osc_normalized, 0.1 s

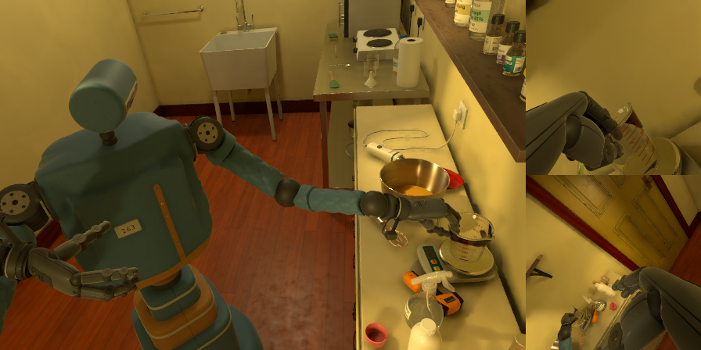R 446 -100 426, -10 98 -19, 93 2 -35, 96, tips 17 -13 122, 29 106 124, 6 107 125, -18 107 121. L 635 655 127, 37 46 -81, -50 -64 -59, 2, tips 17 -39 123, 24 -58 125, 6 -57 125, -14 -43 56. Camera 1016 -96 885, -72 40 -57, 56 82 -13

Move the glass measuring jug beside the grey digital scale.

[0.000, 0.000, 0.000, 0.000, 0.000, 0.000, -1.00, 0.000, 0.000, 0.000, 0.000, 0.000, 0.000, 0.000, 0.000, 0.000, 0.000, 0.000, 0.000, 0.000, 0.000, 0.000, 0.000, 0.000, 0.000, 0.90, 0.000, 0.000, 0.000, 0.001, -0.010, -0.002, 0.000, -0.009, -0.001, 0.000, 0.000, 0.000]
